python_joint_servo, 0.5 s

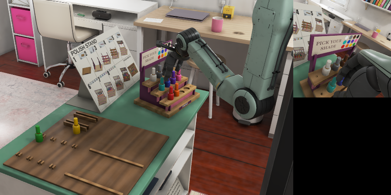R joints 60 -4 118 -15 -75 44, 299 -435 176, 24 -9 -97, -18 -98 4, 22, tips 19 36 148, 31 76 150, 8 77 150, -13 48 80. Torso joints 706. Base. Camera 480 900 803, -6 -87 -48, -100 6 2
arm.servo_j([1.049, -0.075, 2.058, -0.269, -1.302, 0.769])
arm.gripper.move(0.022)
arm.move_thumb(0.019, 0.036, 0.148)
arm.move_index(0.031, 0.076, 0.150)
arm.move_middle(0.008, 0.077, 0.150)
arm.move_ring(-0.013, 0.048, 0.080)
torso.move(0.706)
base.move(0.000, 0.000, 0.000)

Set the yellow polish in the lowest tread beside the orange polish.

arm.servo_j([0.763, -0.031, 2.004, -0.381, -1.351, 0.976])
arm.gripper.move(0.021)
arm.move_thumb(0.019, 0.035, 0.148)
